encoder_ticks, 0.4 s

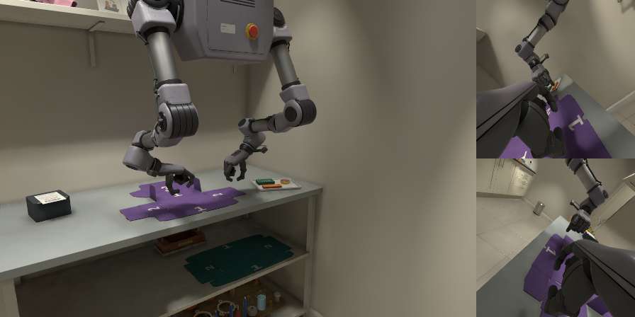R joints -30 5 111 49 -82 -96, 173 -165 85, 0 12 -99, -1 99 12, 16, tips 16 25 109, 23 68 110, 5 44 74, -11 40 66, -27 38 60. L joints -29 -2 106 58 -83 -101, 169 73 91, 1 -37 -93, -1 93 -37, 16, tips 15 -25 109, 23 -68 109, 5 -44 74, -11 -40 66, -27 -37 60. Torso joints 678. Base. Camera -894 579 461, 79 -57 -21, -58 -81 0
1708,2109,3307,2609,1113,960,16,16,25,109,23,68,110,5,44,74,-11,40,66,-27,38,60,1720,2022,3252,2703,1100,894,16,15,-25,109,23,-68,109,5,-44,74,-11,-40,66,-27,-37,60,678,0,0,2048

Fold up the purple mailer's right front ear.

1722,2105,3264,2610,1129,936,16,15,25,109,23,68,110,5,44,74,-11,40,65,-27,38,59,1739,2016,3198,2700,1118,865,16,15,-25,109,23,-68,109,5,-44,75,-11,-40,67,-27,-38,59,678,0,0,2048
